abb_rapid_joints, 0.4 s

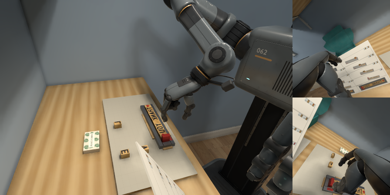R joints 114 63 -108 139 68 -81 130, 478 -88 166, 0 0 -100, 88 -47 0, 31, tips 17 14 123, 26 79 125, 6 43 74, -13 40 67. L joints 60 71 -27 122 71 -97 55, 558 211 340, 0 0 -100, -100 0 0, 96, tips 17 13 122, 29 -106 123, 6 -107 125, -18 -107 121. Torso joints 595. Base. Camera 794 233 509, -45 -72 -53, -86 51 4
T_ROB_R: MoveAbsJ [113.9,62.5,-108.4,139.2,67.8,-81.0,129.7], vmax, fine, tool0;
T_ROB_R: g_MoveTo 30.9;
T_ROB_R: Set_thumb [16.7,13.7,123.4];
T_ROB_R: Set_index [26.4,78.7,125.0];
T_ROB_R: Set_middle [5.6,43.4,74.4];
T_ROB_R: Set_ring [-13.1,40.3,66.6];
T_ROB_L: MoveAbsJ [60.0,70.9,-27.0,121.6,70.6,-96.8,55.3], vmax, fine, tool0;
T_ROB_L: g_MoveTo 96.0;
T_ROB_L: Set_thumb [16.9,12.7,121.9];
T_ROB_L: Set_index [29.1,-106.0,123.5];
T_ROB_L: Set_middle [5.6,-106.9,124.6];
T_ROB_L: Set_ring [-18.0,-107.0,121.0];
Set_torso [594.8];
Set_base [0.0,0.0,0.0];

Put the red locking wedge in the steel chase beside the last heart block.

Stop;
